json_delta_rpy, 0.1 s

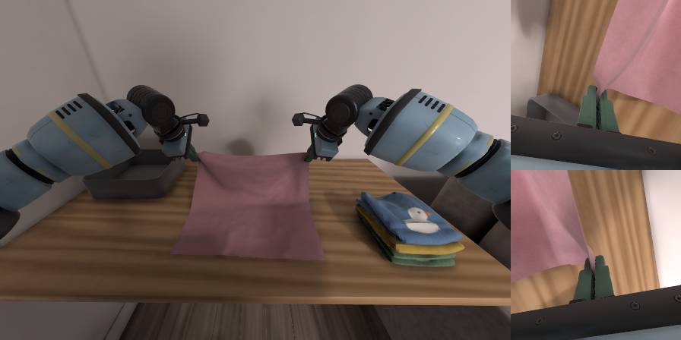R 741 -170 944, 53 13 -84, 85 -8 53, 2. L 747 198 943, 54 -12 -83, -84 -6 -53, 3. Base. Head 0 30. Camera 249 0 1181, 87 0 -50, 0 -100 0

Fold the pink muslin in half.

{"right": {"position": {"x": -8.7, "y": 0.4, "z": 0.8}, "grip": 0.00}, "left": {"position": {"x": -7.9, "y": 0.9, "z": 0.7}, "grip": 0.00}}
